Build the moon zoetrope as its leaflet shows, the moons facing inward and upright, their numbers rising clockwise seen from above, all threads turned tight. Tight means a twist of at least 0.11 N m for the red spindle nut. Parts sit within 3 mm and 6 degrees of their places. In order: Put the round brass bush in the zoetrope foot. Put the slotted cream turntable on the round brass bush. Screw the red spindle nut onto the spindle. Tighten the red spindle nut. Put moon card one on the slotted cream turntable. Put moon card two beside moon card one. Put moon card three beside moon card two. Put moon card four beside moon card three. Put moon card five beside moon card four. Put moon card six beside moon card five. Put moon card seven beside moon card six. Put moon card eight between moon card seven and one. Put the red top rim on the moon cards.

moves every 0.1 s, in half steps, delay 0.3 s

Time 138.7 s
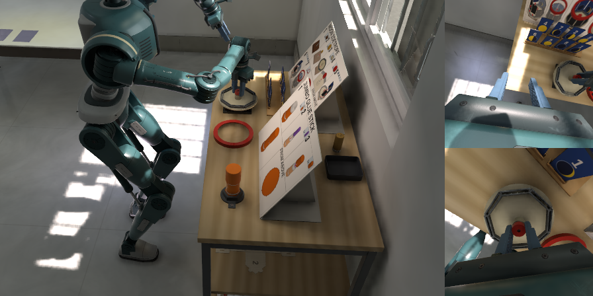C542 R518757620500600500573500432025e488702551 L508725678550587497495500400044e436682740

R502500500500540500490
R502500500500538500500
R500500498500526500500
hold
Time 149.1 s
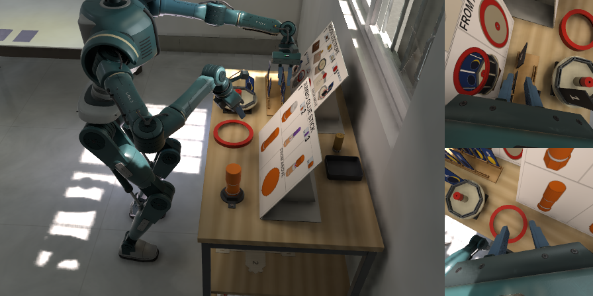C542 R516734558539588527558499418043e451696483 L566750624497587450400500505024e495695671

hold
L502500500500500500476
L504500501
hold
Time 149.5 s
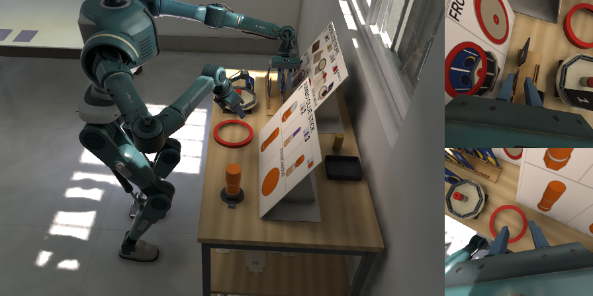C542 R516734558539588527558499418043e451696483 L566753624498587450400500505024e495697670

L500494500
L498466500
L494434499
L477412494
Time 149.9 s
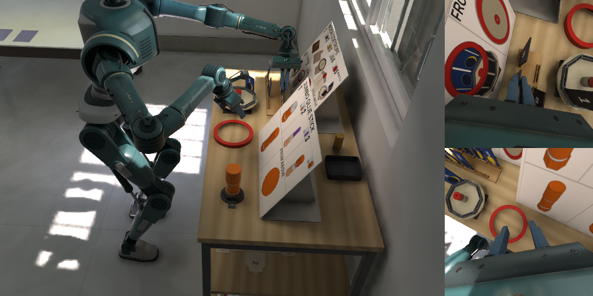C542 R516734558539588527558499418043e451696483 L566753624498587450400500505003e495696668

L454414486
L428440479
L409470472
L408504472
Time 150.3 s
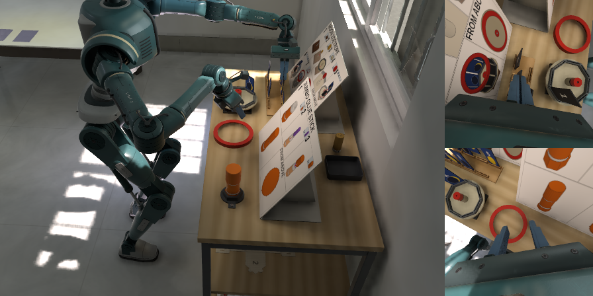C542 R516734558539588527558499418043e451696483 L561737622498587450400501505002e494692681

L421526476
L448544485
L473546491
L489532496
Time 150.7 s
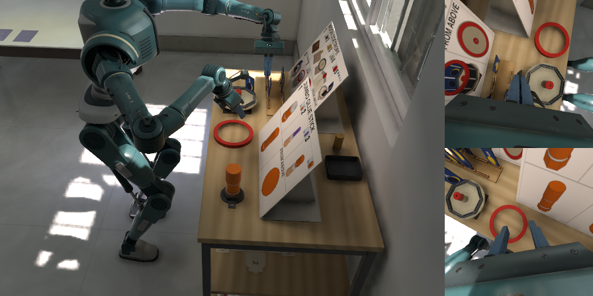C542 R516734558539588527558499418043e451696483 L543735617498587450400501505002e489695695

hold
L500502500
hold
L500500500
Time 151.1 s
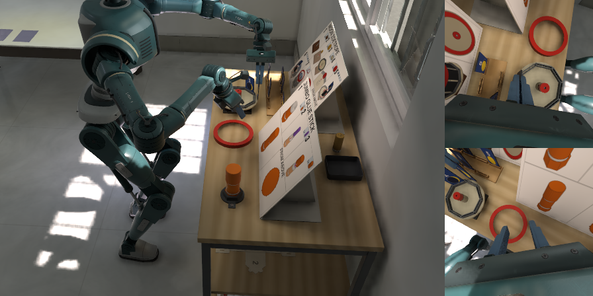C542 R516734558539588527558499418043e451696483 L539741616497586450400500505002e487699696

L492500501
L481498503500502498500
L481500503
L489504502
L496508501
